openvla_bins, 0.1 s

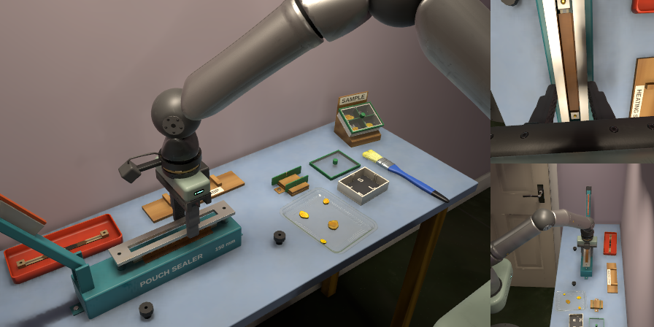R -107 105 877, -1 81 58, -57 -48 66, 40. Camera 685, 1 -81 -58

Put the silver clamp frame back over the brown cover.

128 129 128 126 129 127 66
